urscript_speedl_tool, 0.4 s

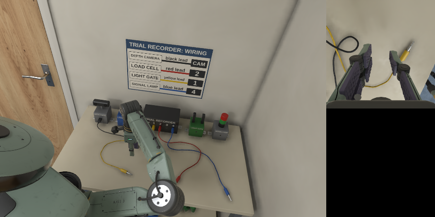R -86 844 659, 1 100 1, -4 1 -100, 33. Base. Camera 933, 4 66 75, 100 -7 0

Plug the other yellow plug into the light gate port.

speedl(in_tool([-0.118, 0.121, 0.041, -0.02, 0.01, 0.82]), a=5)
rq_move(186)
set_base([0.000, 0.000, 0.000])
